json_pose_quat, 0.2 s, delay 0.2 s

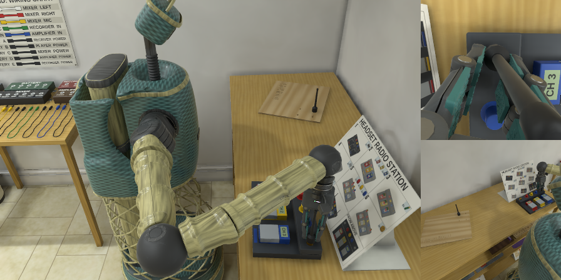R 592 -500 78, -6 -20 -98, -96 28 0, 24. Base. Camera 387 -1216 901, -9 82 -57, 100 8 -5
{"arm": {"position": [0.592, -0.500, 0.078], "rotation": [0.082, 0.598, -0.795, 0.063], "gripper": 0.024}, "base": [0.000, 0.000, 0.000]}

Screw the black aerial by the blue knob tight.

{"arm": {"position": [0.606, -0.511, 0.077], "rotation": [0.101, 0.207, -0.973, 0.025], "gripper": 0.014}, "base": [0.000, 0.000, -0.001]}
